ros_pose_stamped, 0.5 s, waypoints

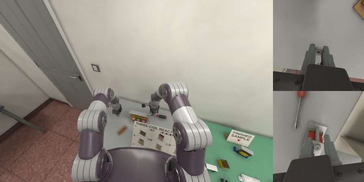R 466 -107 174, 0 1 -100, -94 -34 0, 26. L 497 224 70, 1 0 -100, -97 25 -1, 17. Base. Camera 24 6 905, 70 4 -71, 6 -100 0
right_pose: {position: {x: 0.4661, y: -0.1068, z: 0.1739}, orientation: {x: -0.817, y: 0.576, z: 0.001, w: 0.003}}
right_gripper: {position: 0.0258}
left_pose: {position: {x: 0.4966, y: 0.2236, z: 0.0696}, orientation: {x: -0.610, y: 0.792, z: -0.001, w: 0.005}}
left_gripper: {position: 0.0167}
base: {forward: 0.0000, left: 0.0000, turn_left: 0.000}

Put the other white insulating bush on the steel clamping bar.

right_pose: {position: {x: 0.4643, y: -0.1226, z: 0.1699}, orientation: {x: -0.817, y: 0.576, z: 0.001, w: 0.001}}
left_pose: {position: {x: 0.4970, y: 0.1432, z: 0.1521}, orientation: {x: -0.620, y: 0.784, z: 0.001, w: 0.004}}
left_gripper: {position: 0.0000}
base: {forward: 0.0001, left: 0.0000, turn_left: 0.000}
